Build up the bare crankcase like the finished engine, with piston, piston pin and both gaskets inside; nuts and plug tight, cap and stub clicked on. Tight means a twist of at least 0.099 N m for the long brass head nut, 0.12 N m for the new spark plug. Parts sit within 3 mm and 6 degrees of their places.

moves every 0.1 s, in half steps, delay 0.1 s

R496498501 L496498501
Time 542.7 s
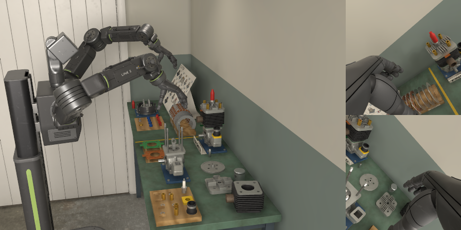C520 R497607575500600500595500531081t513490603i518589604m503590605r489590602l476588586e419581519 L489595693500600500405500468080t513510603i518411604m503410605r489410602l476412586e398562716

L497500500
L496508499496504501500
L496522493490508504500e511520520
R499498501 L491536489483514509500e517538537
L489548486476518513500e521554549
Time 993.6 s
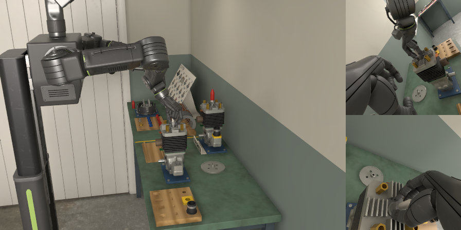C520 R498635605494600504590507457015t514525605i521551605m505554606r491535547l482535543e481549549 L479616658517595474449531580018t514482590i514440591m505464562r492466555l482468550e394566713

R499486496501458501500t500498500i500502500m500502500e497470486
R499488496501420507500t500498500i500503500m500502500e507488442
R500492497503392511500t500494500i500507500m500505500r500500502l500500501e514516404
R499496499501376510500t499495499i499506500r500499503l500499503e511520401
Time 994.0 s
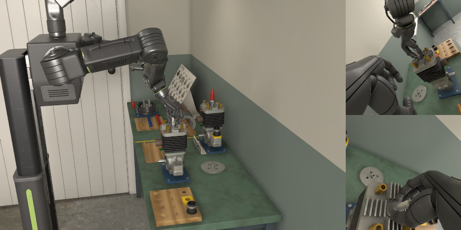C520 R498633604491600501598509483020t514523605i521554605m505556606r492535548l482535543e482546542 L479616658517595474449531580018t514482590i514440591m505464562r492466555l482468550e394566713

R499498499501372504500l501497504
R497498500501372501500t499499500i499502500r500500505l501498504
R496498501501372499500r500500504l500500503
R496498501500376500500l500500502e498510453
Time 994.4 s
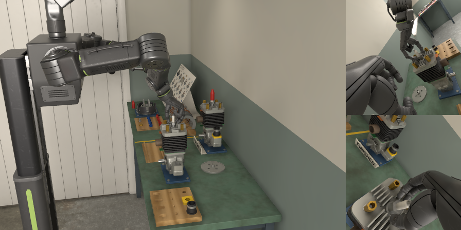C520 R498633604489599493582513555029t513518604i520560605m505560606r492534552l482533547e482546529 L479616658517595474449531580018t514482590i514440591m505464562r492466555l482468550e393566713

R496498499503380500500r500500502l500500502e500518466
R499498499503386500500e503540469
R499498499504388501500e503566469
R499498499506386500500l500500501
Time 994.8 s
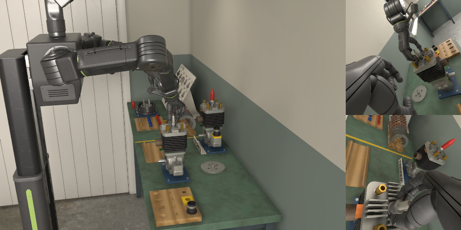C520 R498633604496599487526513596029t513518605i520560605m505560606r492534555l482533549e483551523 L479616658517595474449531580018t514482590i514440591m505464562r492466555l482468550e394565713

R497500494511380503500
R497500494513374504500
R496506496510370504500t500502500m500499500e503568551
R494508497507382501500t500506500i500496500m500494500
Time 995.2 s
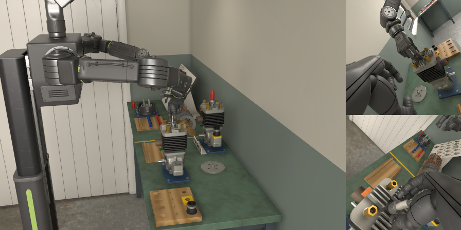C520 R498633604502600492457509590029t513518605i520560605m505560606r492534555l482533550e483567523 L479616658517595474449531580018t514482590i514440591m505464562r492466555l482468550e393566713

R494508500503402500500e503518574
R496506499500434500500t500506499i500495500m500494499e502508558
R497502497500464500500t500503499i500495500m500494499
Rt500500499i500496500m500494499
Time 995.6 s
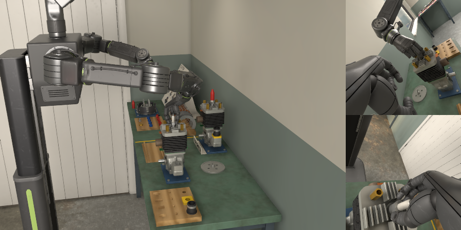C520 R498634604505600496417506555020t513523605i520556605m505554605r492534555l482533550e483570533 L479616658517595474449531580018t514482590i514440591m505464562r492466555l482468550e393565713

Rt499500500i500496500m501500500
Rt499500500i500495500
hold
R500502497500528497500t500505499i500499499m500496499
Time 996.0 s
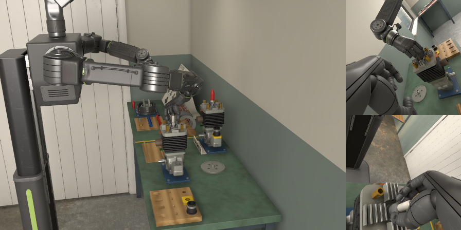C520 R497634604504600496415506552019t513521605i520552606m506554605r492534555l482533550e483570534 L479616658517595474449531580018t514482590i514440591m505464562r492466555l482468550e394565713

R503502497500568497500t501513497i499496498m499493498r500500498l501500498
R503502497499604499500t502519494i498494497m499491496e497480429
R503502497500622500500i498493498m499491496r500500497
R501502499501622499500m500490496l501500498e496438442
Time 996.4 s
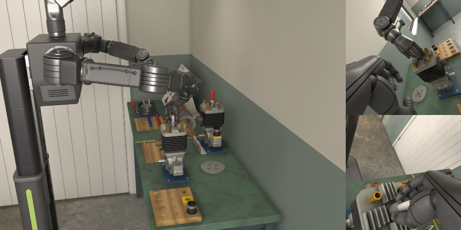C520 R498635604503600493442507581015t513525604i520551605m505553605r492534554l482533548e483567524 L479616658517595474449531580018t514482590i514440591m505464562r492466555l482468550e394565713

R501500499503618500500t500515495i499492497m500490496r500500498
R500500497503610500500r500500498l500500498
R499500496503600500500r500500498l500500498e497418514
R497500494503592500500e497470497
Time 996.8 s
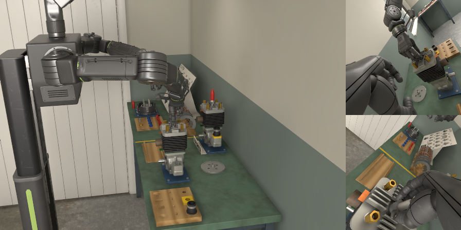C520 R498635605499600493507508599015t515525604i520551605m506552605r492534551l483533546e483552521 L479616658517595474449531580018t514482590i514440591m505464562r492466555l482468550e394566713

R497500494503592500500t499515495r500500498l500500498
R499500496503604500500
R500500494503618497500
R500500494501626496500m499491497r500501498l500501499e509548534
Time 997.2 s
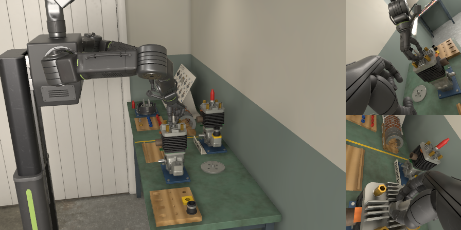C520 R498635605495600495560507580014t514525604i520551604m506553605r492533549l482533544e483557520 L479616658517595474449531580018t514482590i514440591m505464562r492466555l482468550e394566713

R499500496501628496500e509528562 Le506494500
R499500496501628499500e507486595 Le506492500
R497500494501614499500t499509498i499495499m500494498e503458602
R497500494499578499500t500501500i500499500m500499500r500500501e499456583
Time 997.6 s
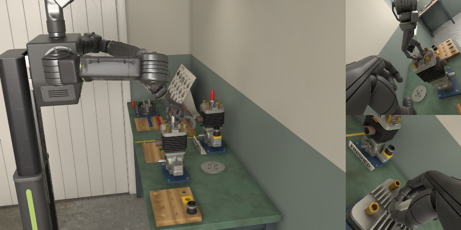C520 R498635605494600500598506516014t514525604i520551604m505553605r492534548l482534543e484558533 L479616658517595474449531580018t514482590i514440591m505464562r492466555l482468550e394565713

R497496494499534499500t500499500i500501500m500501500l500499500
R496490496499490499500t500499500i500502500m500501500e499476501
R497486494500456500500t500498500i500502500m500502500e499474473
R497488497500428500500t500498500i500502500m500502500e499476456
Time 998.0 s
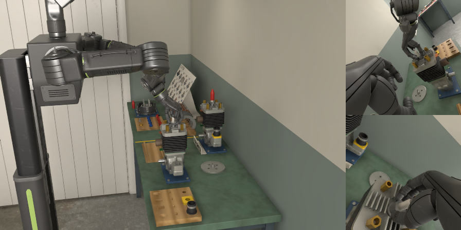C520 R498634604495600500600505498019t514523604i521554605m505555606r492534549l482533543e483552536 L479616658517595474449531580018t514482590i514440591m505464562r492466555l482468550e394564713

R499494499500410500500t500496499i500503499m500504499e497480446
R497502500500402500500t500498500
R497506500500404500500t500498500i500503500m500503500r500500502l501500501e494482458
R499508499500412503500t499499501i499503501r500500503l500500503
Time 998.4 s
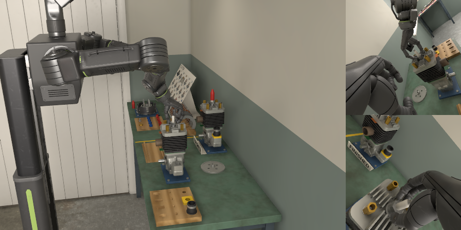C520 R498634604495600497588505548025t514520604i521557604m505559605r492534549l482533543e483549528 L479616658517595474449531580018t514482590i514440591m505464562r492466555l482468550e394565713

R499508499500430503500e496486482
R499504499500458503500t499499500m500501500e499496490
R499502499i500501500r500500502l500500501
Rm500503501l501500501
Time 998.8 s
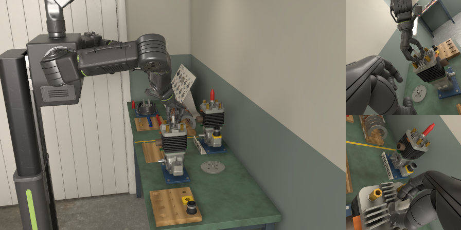C520 R498635604496600495564507577027t513519604i520559605m505558604r492534551l482533546e482547525 L479616658517595474449531580018t514482590i514440591m505464562r492466555l482468550e394565713

Rm500504501l501500501
Rm500505502r500500502l500500501
Rt500504500i500496500m500498501r500500503l500500503
hold
R497502497500500500500t500504500i500495500m500497501
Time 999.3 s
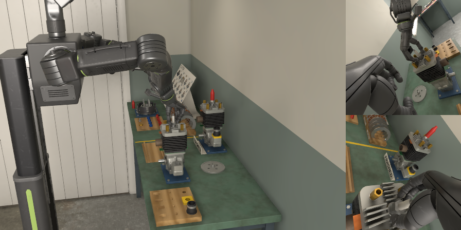C520 R498634604495600495563507577025t513520604i520558605m505558605r492534555l482533549e482547525 L479616658517595474449531580018t514482590i514440591m505464562r492466555l482468550e394565713

R497502497t500504500i500495500m500496500
Ri500495500m500496500
Rt500499500i500495500
Rt500503499i499498499m500499500
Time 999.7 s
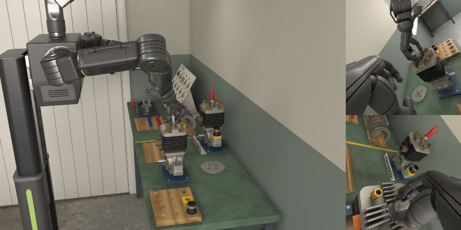C520 R498635605496600495563507578018t513523604i520553606m505554605r492534556l482533550e482547525 L479616658517595474449531580018t514482590i514440591m505464562r492466555l482468550e394565713

Rt501516495i499493497m500494497r500500498l500500499
Rt503528489i498488495m500489495l501500498
Rt504531487i498486495m500487494r500500497
R499500496500506500500i497485495m499486494l501500498
R500500497500516500500r500500498l500500498
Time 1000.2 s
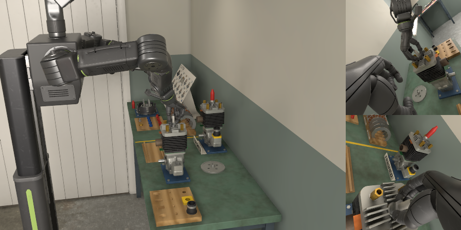C520 R498635604495600495563507577014t513526604i520552605m506553604r492534553l483533548e482548525 L479616658517595474449531580018t514482590i514440591m505464562r492466555l482468550e394565713

R501500499500528500500r500500498l500500498
R501500499500536500500r499500498l500500498
R501500496500538500500
R501500496500538500500i498486494r500500498l500501498
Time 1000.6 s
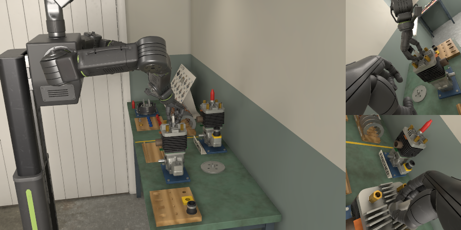C520 R498635605494600496574507566014t513526604i520551605m504553604r492534551l482533546e483550526 L479616658517595474449531580018t514482590i514440591m505464562r492466555l482468550e394565713

R501502496500538500500
R501500496500538500500e503510520
R501500496500538500500t505529486r500501498l500501499
R501500496500534500500
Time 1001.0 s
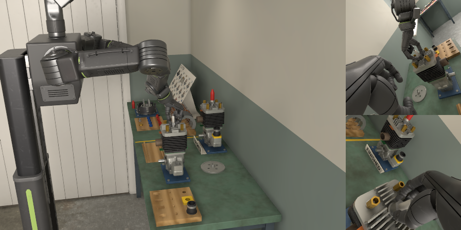C520 R498635605493600497587507549014t510526604i521551605m504553604r492534549l482534544e483552528 L479616658517595474449531580018t514482590i514440591m505464562r492466555l482468550e394564713

R501500496500530500500
R500500497500526500500
R500500497500526500500t508529487r499501499l500501499
R500500497499526499500e501504518
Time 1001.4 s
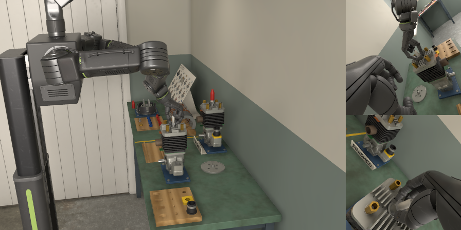C520 R498635605493600498594507533013t509526603i521551605m504552604r492535548l482534544e484553531 L479616658517595474449531580018t514482590i514440591m505464562r492466555l482468550e394564713

R500500497499526499500
R500500497500524500500t511529487
R500500497500524500500
R500500497500526500500e500502520
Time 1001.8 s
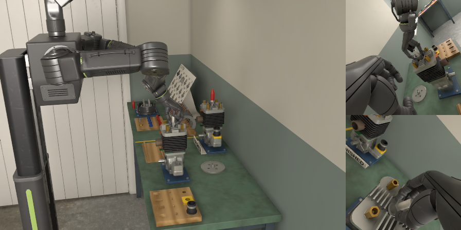C520 R498635605493600499598507518012t508526603i521551605m504552604r491536547l482535543e484554533 L479616658517595474449531580018t514482590i514440591m505464562r492466555l482468550e394564713

R500500497500526500500
R500500497500526500500t513529486i496486494
R500500497500526500500
R500500497500526500500e499502524
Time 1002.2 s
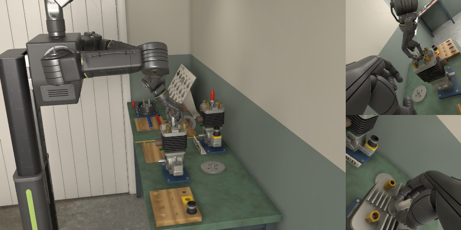C520 R498635604493600500600507504012t507527603i520551605m504552604r491536547l482535543e484555536 L479616658517595474449531580018t514482590i514440591m505464562r492466555l482468550e394564713

R500500497500522500500t515529486
R500500497500516500500e499492516
R500500497500508500500
hold
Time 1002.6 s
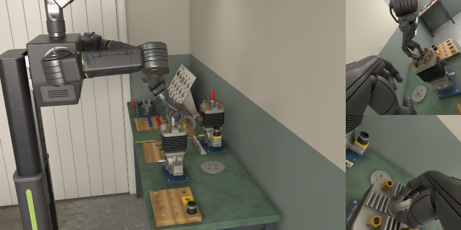C520 R498635604493600501599507492013t508526603i519551605m504552604r491536547l482535543e483554539 L479616658517595474449531580018t514482590i514440591m505464562r492466555l482468550e394565713

hold
Rt516530485
R500500497500496500500t511519494i499491497m500492497
R500498497500480500500t502503500i500498500m500499500
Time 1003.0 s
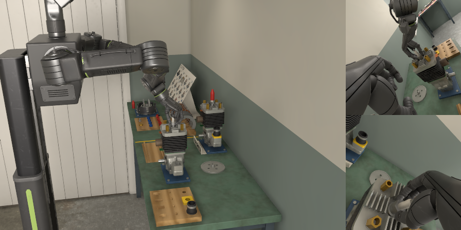C520 R498635604493600501599507492013t508526603i519551605m504551604r491536547l482535543e483554539 L479616658517595474449531580018t514482590i514440591m505464562r492466555l482468550e394565713

R499498499500466500500t500499500i500501500m500501500
R499496499500458500500t500499500i499502500m500502500
R497496497500460500500t500499500i499502500m500503500e499488482
Rt500499499i500502500m500503500
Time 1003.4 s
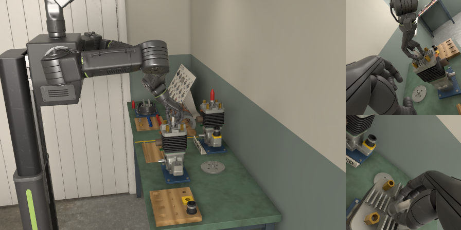C520 R498635604493600499599507511017t508523604i519553605m504553604r491536547l482535543e483552535 L479616658517595474449531580018t514482590i514440591m505464562r492466555l482468550e394565713

R497498497501488499500t501494499i500506500m500506500r500500501l500499502
Rt503495500i501506500m501505500r501497503l500499503
Rt503496501m501504501r500498505l501498505
Rt503499501i501504501r500499503l500499503
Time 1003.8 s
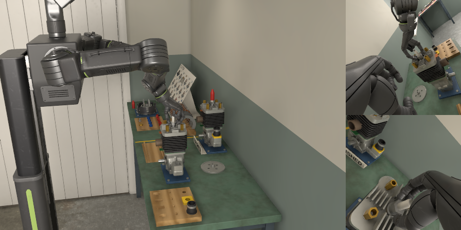C520 R498634604494600499598506519027t510519604i519558605m504559604r492534549l481534545e483551534 L479616658517595474449531580018t514482590i514440591m505464562r492466555l482468550e394565713

Rr500500502l500500502
Ri501503500r500500502l500500501
Ri501503500 Lt500501502i500498503m500500502
Rt501500500r500500502l500500501 Lt500507509i500490510m499498515
Ri500502500r500500502l500500501 Lt501518514i503479513m499482534
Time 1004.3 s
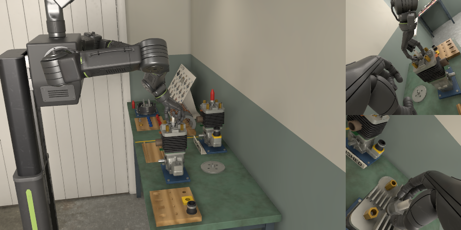C520 R498634604494600499598506519029t512518604i520561605m505559605r492534553l482533548e483551534 L479616658517595474449531580019t514483591i514438593m505464563r492466555l482468550e394565713

Rm501501500 Lt499525511i504478510m500462540
Rl501500501 Lt499521504i505485503m501451527
Rr500500501 Li504492499
Ri500501501m500501500 Lt499505499m501479501
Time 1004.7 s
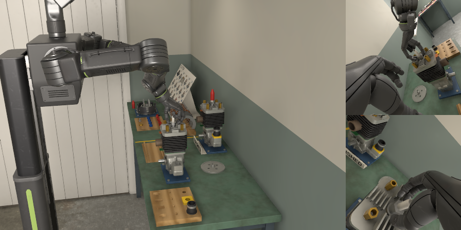C520 R498634604494600499598506519030t513518604i520562605m506560605r492534555l482533549e483551534 L479616658517595474449531580076t513507604i518414605m505423606r492466555l482468550e394565713

hold
Ri500500501l500499501 Lm500497500
Lt500494501i500499499m500501499
R499494499499494501500 L507506499507490504500t500488502i500505500m500507500
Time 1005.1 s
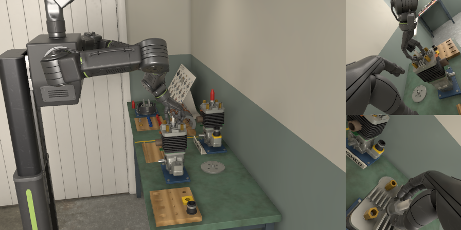C520 R498634604494600500598506519030t513518604i520561606m506561605r492533556l482533550e483551534 L479616658517595474449531580080t512509604i519415606m505411605r492466555l482468550e394565713

R499486499499486501500 L518516499514478511500t500487501i500509500m500511500
R499476499500486500500 L528522500520468514500t500488500m500512500
R499466496500490500500i500499499 L533524501521462516500t500490500m500511500
R500458480501488501500 L534524503518462516500t500489500i501505499m500512500
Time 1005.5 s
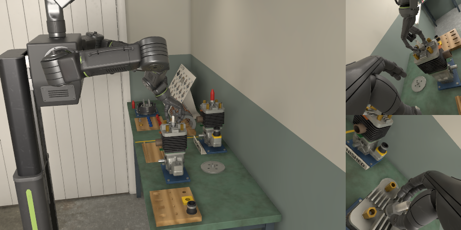C520 R498631605494600499596507525030t513518604i520561606m506561605r492533556l482533550e483549532 L483620659512598486435519574057t513494605i519425606m505424605r492466555l482468550e398564712

R499450462500478503500 L535526501517460517500t500494500i501509499m500512500
R498456439499466504500e484462419 L535528501517460517500t500495500i500510500m500507500
R498466425499458504500e477464407 L537526503516458516500t500497500i500506500m500505500
R498478417500454503500e472472401 L538528504511458514500t500497500i500505500m500503500
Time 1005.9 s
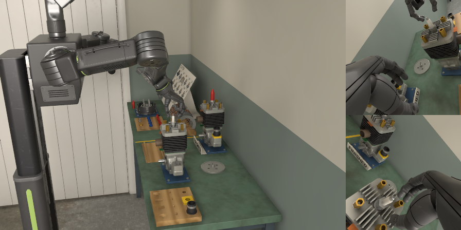C520 R499624596492600497591509542030t513518604i520561605m506561605r492533556l482533550e481543520 L489625660504600497418505557040t513487605i520434606m505435605r492466555l482468550e406564711

R500482415500454500500e467484400 L540530506509456511500t500501500i500501500m500501500
R498484417501454499500e462500391 L540530506506454511500t500496499i500503499m500503499
R498488417504454496500e456524388 L538532507506454508500t500499500i500501500m500501500
R497488415507456493500e446538381 L538532507503454506500t500496500i500502500m500502500
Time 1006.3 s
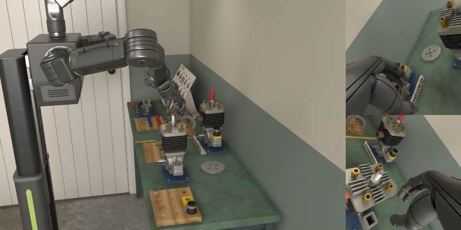C520 R499621582494600496576507565030t513518604i520561605m505561605r492533556l482533550e474542501 L496630662497600501406497534034t513484604i520437605m505438605r492466555l482468550e415565708

R498490417510456490500e439540388 L540532508501454501500t500499500i500500501m500499500
R496490419511458489500e433542397 L538532507500454497500t500500499
R497490421516458487500e425544403 L537534508500454494500t500501500m500499500
R497490424518460487500e421546410 L537534508500454494500i500500499
